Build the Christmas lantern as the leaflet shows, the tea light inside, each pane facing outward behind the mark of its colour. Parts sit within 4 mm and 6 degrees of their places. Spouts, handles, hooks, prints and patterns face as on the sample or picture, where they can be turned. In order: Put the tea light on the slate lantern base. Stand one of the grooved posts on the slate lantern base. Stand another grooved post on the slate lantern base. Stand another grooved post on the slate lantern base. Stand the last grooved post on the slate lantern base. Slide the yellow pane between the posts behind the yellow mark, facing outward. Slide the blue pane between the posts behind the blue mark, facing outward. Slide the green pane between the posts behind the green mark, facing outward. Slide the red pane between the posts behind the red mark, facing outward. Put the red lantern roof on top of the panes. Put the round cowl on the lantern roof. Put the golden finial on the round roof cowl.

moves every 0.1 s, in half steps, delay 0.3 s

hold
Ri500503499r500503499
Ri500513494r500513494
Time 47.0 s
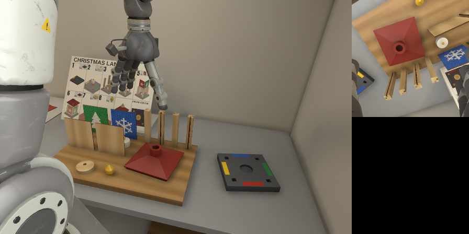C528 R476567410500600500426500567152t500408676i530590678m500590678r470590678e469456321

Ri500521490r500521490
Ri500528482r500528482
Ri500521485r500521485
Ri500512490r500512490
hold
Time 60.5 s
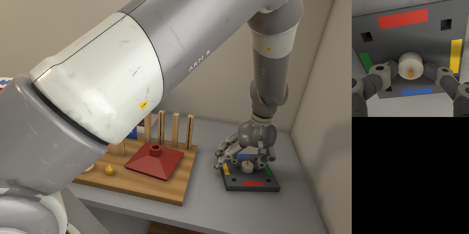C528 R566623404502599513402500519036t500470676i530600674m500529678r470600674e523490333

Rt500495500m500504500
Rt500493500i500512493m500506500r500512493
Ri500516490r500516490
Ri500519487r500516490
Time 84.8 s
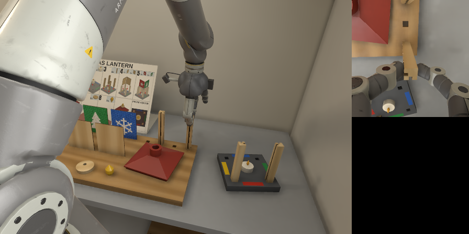C528 R517596431503600509527491596013t500480675i530620661m500517677r470620661e483475348

R548456481500488500500i500492505r500492505
R579470470500480500500i500492505r500492505
R597486465499476502500i500492505r500492505e542504487
R598500463499476502500i500492505r500492505
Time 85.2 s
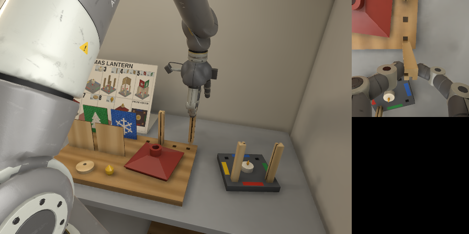C528 R520586430503600509524490597013t500481675i530611668m500517676r470612667e483472344

R594512465500478500500
R586518467500480500500
R557524478500486500500
R526528489500494500500
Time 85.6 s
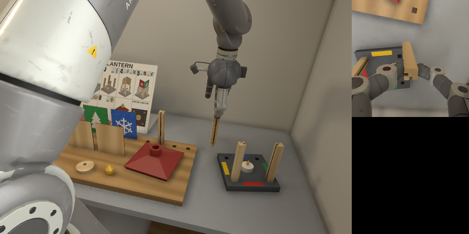C528 R541584422501600509507491599013t500481675i530602673m500517676r470602673e491472341

R507518497
hold
hold
R500500500
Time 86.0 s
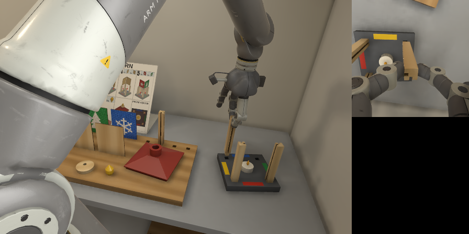C528 R551589418499600509498491600013t500481675i530600675m500517676r470599675e500476340

hold
R501508498
R501512498500498500500
R501514498
R500510500
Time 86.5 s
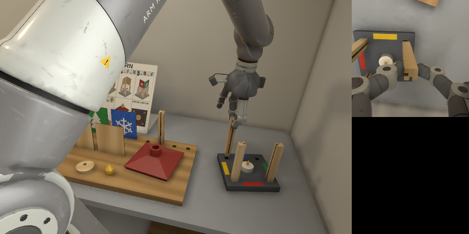C528 R551590418500600509498491600013t500481675i530600675m500517676r470599675e500477340

R500510500
R500510500
R498514499
R498518499500502500500
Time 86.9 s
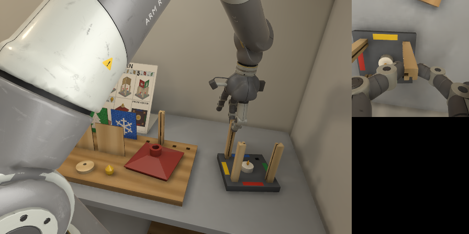C528 R552593418499600509497491600013t500481675i530600675m500517676r470599675e501478341

R498518499
R498518499
R499520497
R499522497
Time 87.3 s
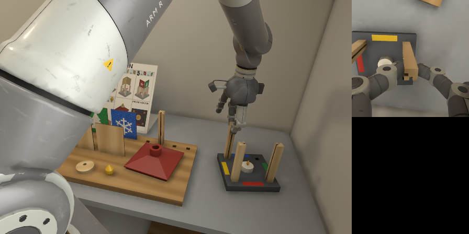C528 R551595418500600509498491600013t500481674i530600675m500517676r470599675e501478341

hold
R500510500
hold
hold
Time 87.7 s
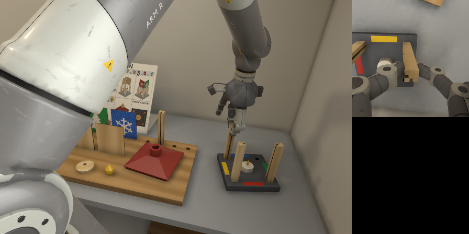C528 R551598418500600510498490600012t500481674i530600675m500517676r470599675e502479342

hold
Rt500516494m500474489
Rt500505498m500491497
R500502500t500499500m500501500
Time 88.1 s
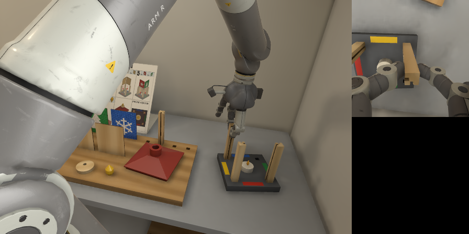C528 R551598418500600509498491600012t500481674i530600675m500517677r470599675e502479342

Rt500498500m500502500
Rt500497500m500502499
Rt500496500m500503499
Rt500493501i500512493m500505500r500512492
Ri500518488m500505501r500518488
R500494500t500495501i500518487m500504501r500519487
R498470499i500514489m500503501r500515489
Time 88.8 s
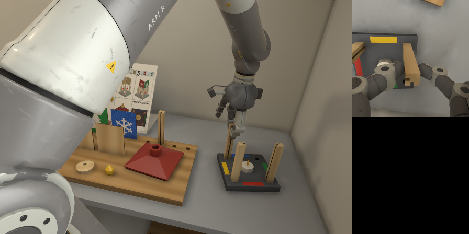C528 R551599418500600509498491600019t500478674i530600675m500521677r470599675e502480342

R494444498i500509492r500509493
R475424498500502500500i500506495r500506495
R454418497500506500500
R428436497500508500500i500502498
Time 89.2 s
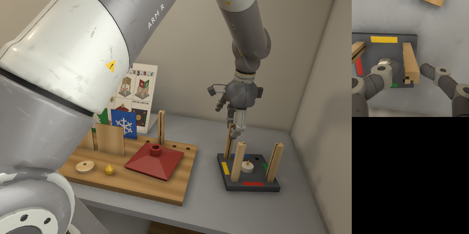C528 R551596418500600509498491600030t500472675i530618662m500525678r470618662e501478342

R408460498498510499500r500501499
R400478504497512501500
R398484510499512502500
R400486519500512500500
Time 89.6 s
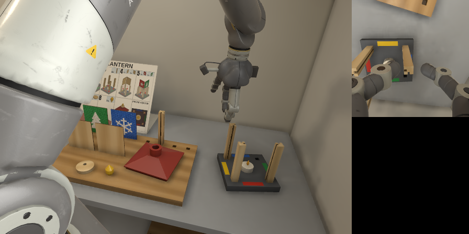C528 R542580417500599510502490599031t500472675i530624657m500526678r470624658e493469335

R401486531500512500500
R405486543499512502500
R413490553499512502500
R419502559500512500500
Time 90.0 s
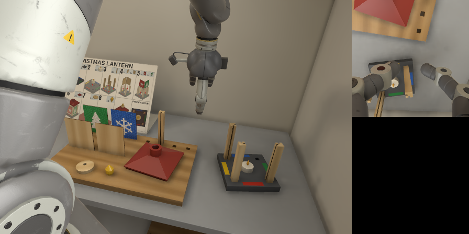C528 R519576420502600510511490599031t500472675i530624657m500526678r470624657e481463333

R426520559500510500500
R445550545502508501500
R468574527
R488572511502502501500
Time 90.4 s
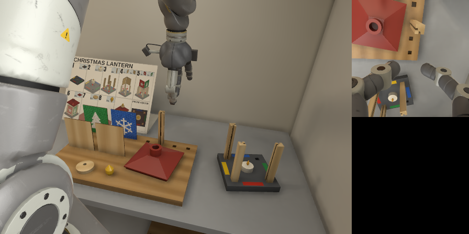C528 R500574431503600509521491597031t500472675i530624657m500526678r470624657e474465338

R496558502
R501546498
R501538498
R501524498
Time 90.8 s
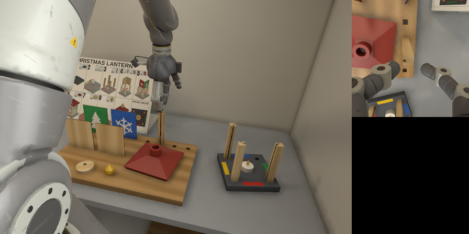C528 R491588438503600509525491596031t500472675i530624657m500526678r470624657e472471347

hold
hold
hold
Rt500503500m500496500
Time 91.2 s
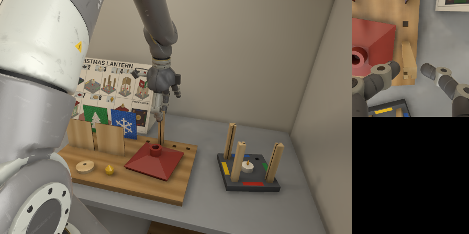C528 R491596438502600509525490596031t500472675i530624657m500526678r470624657e473474350

R500502500t500511500m500488500
hold
R500502500t500501500m500497499
R500502500t500509497i500498502m500486494r500496503
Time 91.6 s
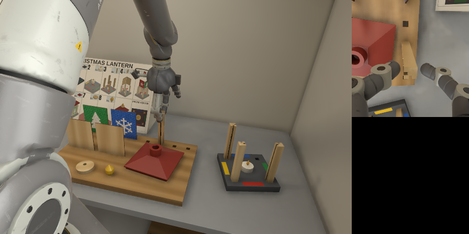C528 R491596438502600510525490596029t500473675i530624657m500525678r470624657e473473350

R500500500t500517492i500496504m500472486r500493506
R500486500t500524489i500493506m500465482r500493506
R502466501i500492506m500467483r500492506
R508454503500502500500i500492506r500492506
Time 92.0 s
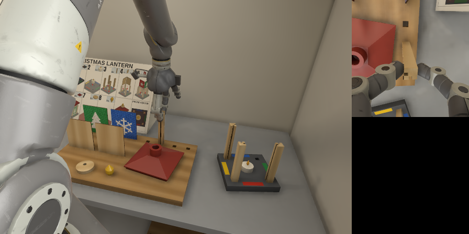C528 R491596438502600510525490596015t500479675i530624657m500517677r470622659e473474350

R520450506500508500500i500492506r500492506
R550456518499518502500i500492505r500492505
R580466528499530502500i500492505r500492505
R595484533497536501500i500492505r500492505
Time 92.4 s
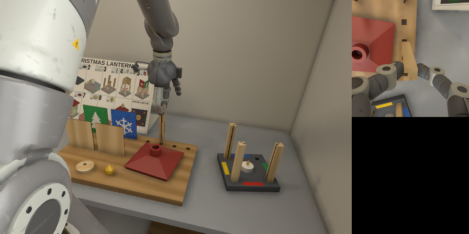C528 R492589438503600510526490596013t500480675i530615664m500516677r470613666e473472348

R598496532497536501500i500492505r500492505
R594500528500536500500i500492504r500493504
R594502520500536500500i500492504
R593502510500536500500i500493504
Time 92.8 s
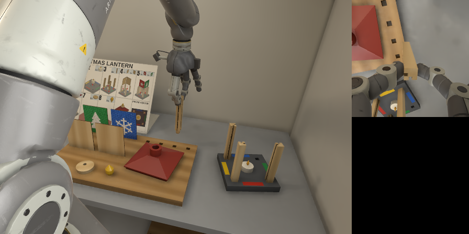C528 R510583444504600507548492588013t500480675i530606670m500516677r470604672e477476351

R592504502501536498500
R589502491501536498500i500497502r500498501
R587502483501536498500
R584502473500536500500
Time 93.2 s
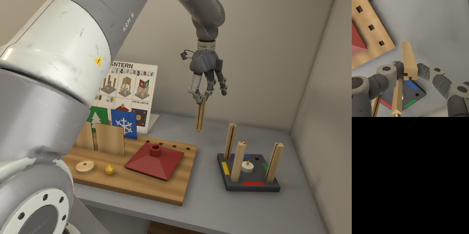C528 R531583448505600505570493571013t500480675i530597675m500516677r470599675e485486358

R582502465500536500500
R580502457501536498500
R579502444501536498500
R577502436501536498500
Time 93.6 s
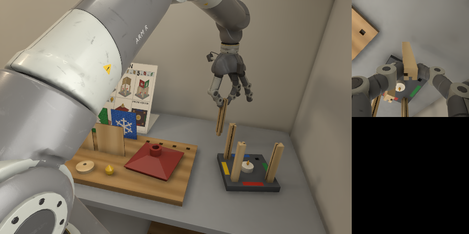C528 R550584443506600503587493549013t500480675i530595676m500516677r470597676e492492360

R575504432499536497500
R571508434499534497500
R563514439501532498500
R543520459501522498500
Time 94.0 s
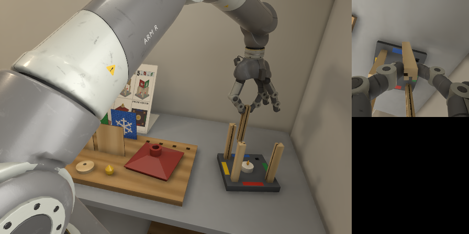C528 R567585430508600502597492522013t500480675i530595676m500516677r470597676e498492357

R523526479499510497500
R506520494
hold
R500498500500500500500
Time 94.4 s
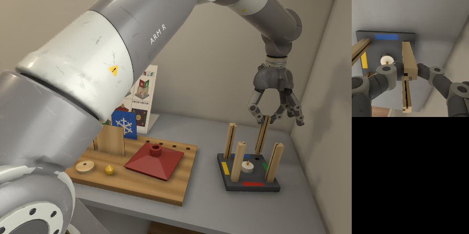C528 R579587420509600501600491503013t500480675i530595676m500516677r470597676e503492354

hold
hold
R497506501
R497510501
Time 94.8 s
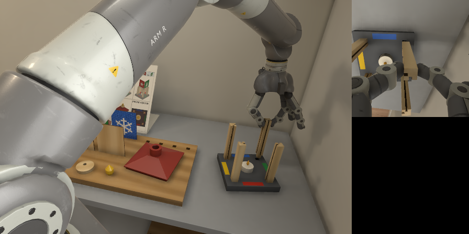C528 R580590419510600500599490502013t500480675i530595676m500516677r470597676e504493354

R497512501
R500510500
R501510498
R501512498
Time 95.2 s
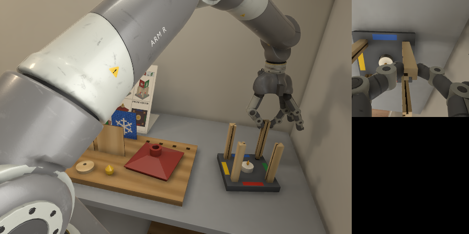C528 R579592419510600500600490502013t500480675i530595676m500516677r470597676e504493354

R500514500502502501500
R498518499
R499520497500500500500
R498518499
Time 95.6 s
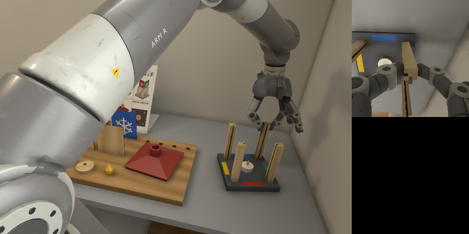C528 R579594419510600500600490502012t500480675i530595676m500516677r470597676e504494355

R497518501
R498522499
R498522499
R500520500
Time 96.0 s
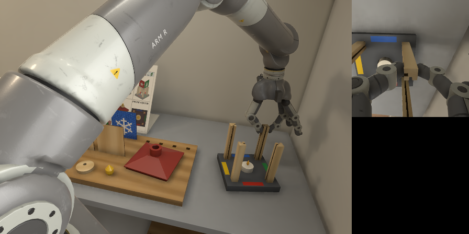C528 R579596419510599501599490501012t500481674i530595676m500516677r470597676e504495355

hold
hold
hold
Rt500516493m500474488
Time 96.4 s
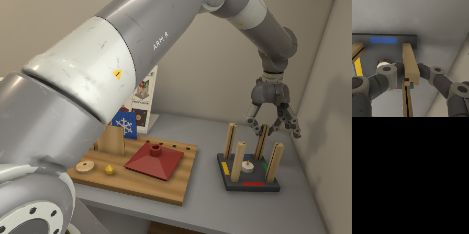C528 R579599419510600501600490501012t500481674i530595676m500517677r470597676e504495355

R500500500t500506498m500491497
Rt500499500m500501500
Rt500498500m500502500
Rt500497500m500502500
Rt500496500m500503500
Rt500493501i500514492m500506500r500513492
Ri500517491r500517490
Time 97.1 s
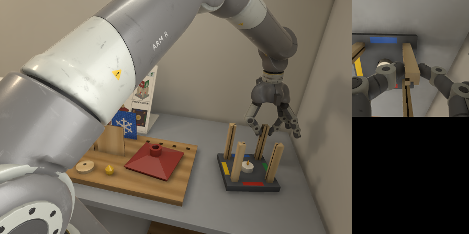C528 R579599419510600501600490501016t500480674i530595676m500519678r470597676e504496355

Ri500517490r500516490
R500496500i500516489r500516489
R500476500i500512491r500512491
R500454500i500511491r500509492
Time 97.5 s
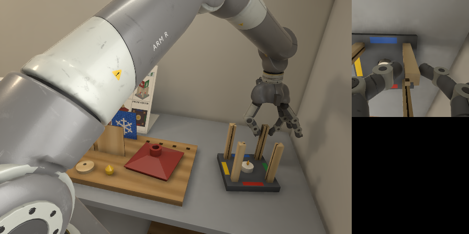C528 R579599419510600501600490501025t500475675i530601674m500523678r470602673e504496355

R496430500
R488420500
R471432500i500504497r500502498
R458458502
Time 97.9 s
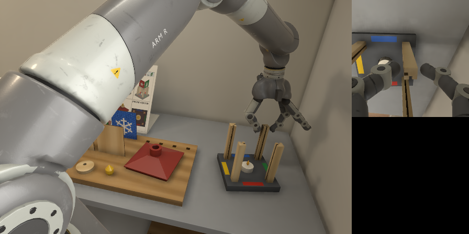C528 R579595419510600501600490501030t500472675i530620661m500526678r470621660e504494354

R468498501i500503497
R486528500
R498528499
R500510500
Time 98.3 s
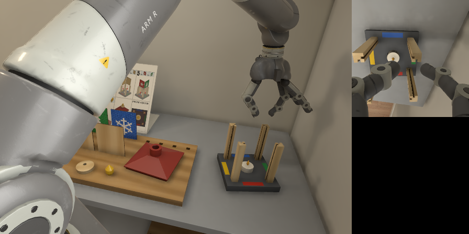C528 R575580419510600501600490501030t500472675i530623659m500526678r470624657e498486351

hold
hold
Rt500499501m500501501
Rt500490504i500495504m500510503r500496504
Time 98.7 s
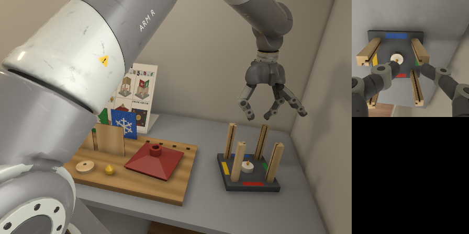C528 R572584419510600500600490501030t500472675i530625657m500526678r470624657e498486352

Rt500469508i500485512m500527506r500485512
Rt500449504i500474518m500550503r500475517
Rt500445497i500472517m500551499r500472517
Rt500461494i500478511m500536495r500478511
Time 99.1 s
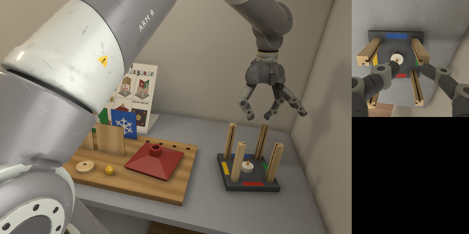C528 R572584419510600501600490501034t500470676i530624657m500528679r470624657e498486352

Rm500521495
Rt500488496i500495502
hold
R497496501t500500499i500494501m500497500r500494501
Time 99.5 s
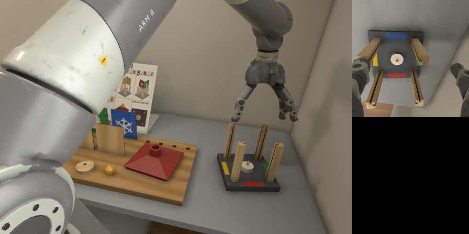C528 R572584419510600501600490501139t500418680i530595676m500581681r470596676e498486352

R483484501500496500500t500511499i500487500m500488499r500486500
R461472501499490502500i500488500
R430474502501482503500t500510499i500490499m500491499r500489500
R405486503501476503500t500508500i500489500m500489500r500488500
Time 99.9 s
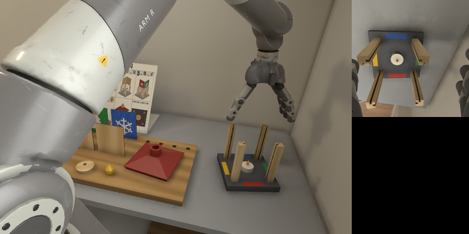C528 R571583419510600501600490501152t500408676i530590678m500590679r470590678e498486352

R395492504501474503500t500507500i500488500m500488500r500487500
R394494505500474504500t500507500i500488500m500488500r500488500
R394496505500474504500t500507499i500488500m500489500r500488500
R395498504500474504500t500507499i500488500m500488500r500488500
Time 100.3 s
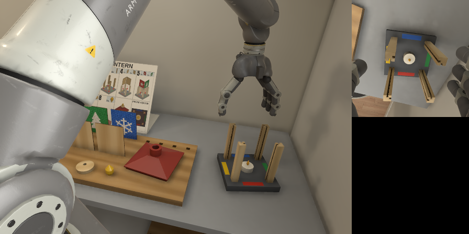C528 R557579420508600502599492514131t500421676i530574678m500576678r470574678e490478348

R394498503500474504500t500508500i500488500m500488500r500488500
R394498503502474504500t500509500i500488500m500488500r500488500
R392498504502474504500t500510500i500488500m500488500r500488500
R395498504502474504500t500511500i500488500m500488500r500488500
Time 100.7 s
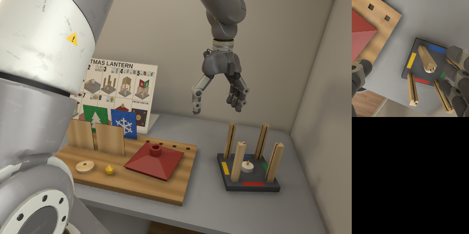C528 R534578421505600504594494533109t500429676i530560678m500561678r470559678e480469342

R394498505502474504500t500511500i500488500m500488500r500488500
R394498505501474503500t500511500i500488500m500488500r500488500
R395498504501472503500t500511500i500488500m500488500r500488500
R395498504502472504500t500512500i500488500m500488500r500488500
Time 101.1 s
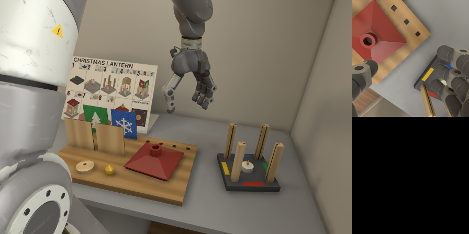C528 R510578422502600507585495552085t500439676i530546678m500547678r470545678e473464337

R395498504502474504500t500512500i500488500m500488500r500488500
R392498504503474502500t500512500i500489500m500488500r500490500
R392498504503474502500t500512500i500495500m500495500r500495500
R395498504505474503500t500512500i500495500m500495500r500496500e471496493
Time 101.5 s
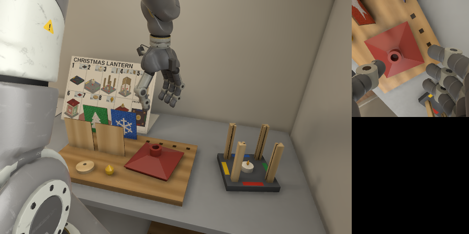C528 R486577423499600508573495568059t500451676i530532678m500533678r470531678e467461333

R395498504505474503500t500512500m500497500r500498500
R395498504503474502500t500513500
R395500504503474502500t500503499i500498499m500497499r500498499
R395506504505474503500t500509497i500494498m500494498r500494498
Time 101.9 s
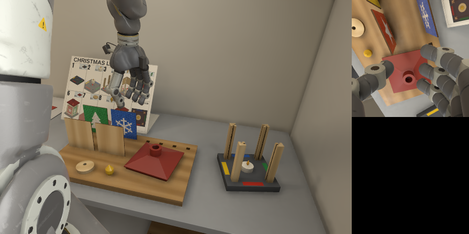C528 R462577424495599510558494582036t500464676i530523678m500523678r470522678e461459331

R397518505505474503500t500502500i500499500m500499500r500499500
R402532504504476500500t500510497i500497499m500497499r500497499
R421554504504480500500t500514495i500495498m500495498r500495498
R441568502503486502500t500499500i500502500m500501500r500502500
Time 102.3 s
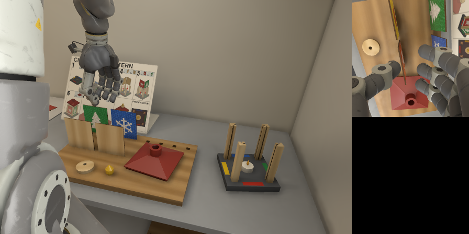C528 R439577425492599512540492591023t500473675i530519678m500519677r470519677e455460331

R469568499502492501500t500496502i500504501m500504501r500504501
R491558499t500493504m500505502
R500548500
R503538499r500501501
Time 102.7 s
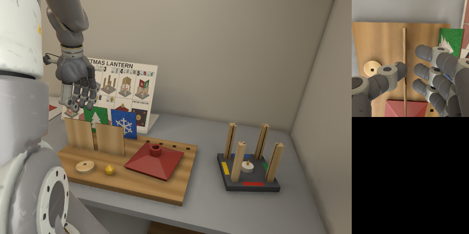C528 R421588426490599513526490596008t500484672i530515676m500515676r470515676e450464338

R503522499
R501506498502500501500
R501500498
hold
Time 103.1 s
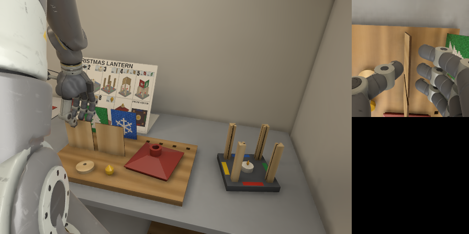C528 R419599426490599513524490596020t500477676i530520678m500520678r470520678e449468344

Rt500505500i500497500m500496500r500496500
Ri500496500m500495500r500495500
R500502500t500506500r500495500
Rt500506500i500496500m500495500r500495500
